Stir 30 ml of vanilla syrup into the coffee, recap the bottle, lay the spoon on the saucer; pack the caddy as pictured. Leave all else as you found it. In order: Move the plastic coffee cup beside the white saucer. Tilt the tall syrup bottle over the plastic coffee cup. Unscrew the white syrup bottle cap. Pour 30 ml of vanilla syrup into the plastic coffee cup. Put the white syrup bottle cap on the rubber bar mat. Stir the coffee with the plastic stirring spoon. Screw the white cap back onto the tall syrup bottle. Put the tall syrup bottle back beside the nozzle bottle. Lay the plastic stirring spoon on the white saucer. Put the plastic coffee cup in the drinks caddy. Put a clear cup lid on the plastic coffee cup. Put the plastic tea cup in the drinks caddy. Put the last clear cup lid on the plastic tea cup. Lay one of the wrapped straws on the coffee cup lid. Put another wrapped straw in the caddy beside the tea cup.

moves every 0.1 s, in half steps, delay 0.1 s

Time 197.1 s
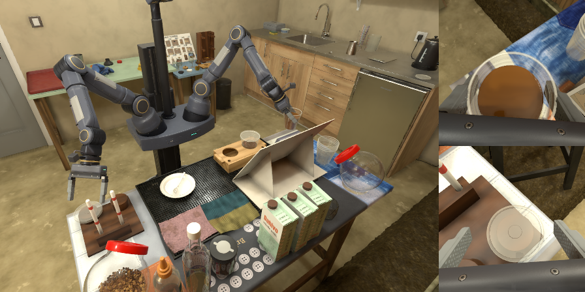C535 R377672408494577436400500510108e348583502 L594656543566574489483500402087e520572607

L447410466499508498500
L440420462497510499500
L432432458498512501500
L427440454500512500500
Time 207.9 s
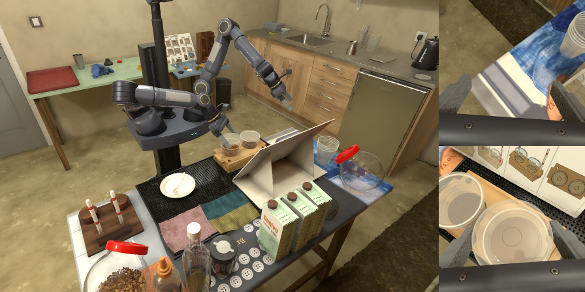C535 R513664493561576480469500405097e407597476 L590645551565574486479500402104e508566613

hold
hold
hold
R496498499 L496496499
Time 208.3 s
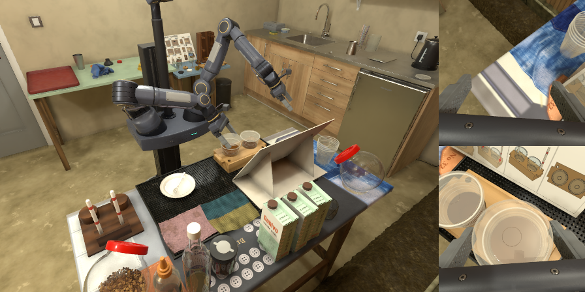C535 R512664493561577480469500405097e407597476 L590645551565574486479500402104e508566613

R495498497
hold
hold
hold
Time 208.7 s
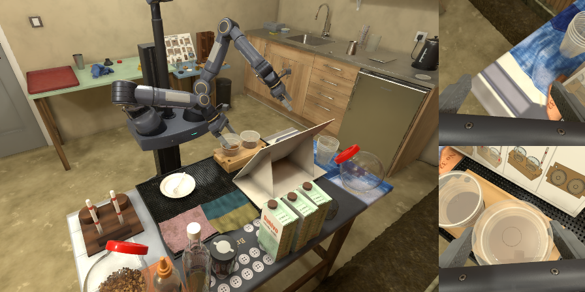C535 R512664493561577480469500405097e407597476 L590645550565574486479500402104e508565613

R497512499
R499524496
R499524498
R498520501
